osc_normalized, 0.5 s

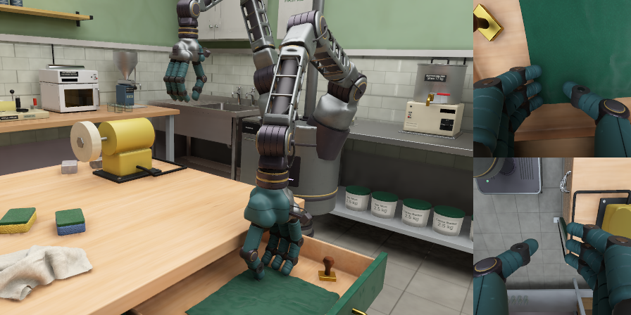R 429 -352 1174, 0 0 -100, 100 0 0, 56, tips 0 -44 232, 37 41 235, 0 41 235, -37 41 235. L 793 343 778, -1 1 -100, 99 -10 -1, 43, tips 0 37 232, 37 -32 234, 0 -34 234, -37 -32 234. Camera 1577 843 1308, -76 -60 -24, -63 78 4

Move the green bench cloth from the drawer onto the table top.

[0.000, 0.000, 0.000, 0.000, 0.000, 0.000, 0.44, 0.000, 0.000, 0.000, 0.000, 0.000, 0.000, 0.000, 0.000, 0.000, 0.000, 0.000, 0.000, 0.038, 0.002, -0.002, 0.000, 0.000, 0.000, 0.72, 0.000, -0.034, 0.000, 0.000, 0.046, 0.000, 0.000, 0.036, 0.000, 0.000, 0.044, 0.000]
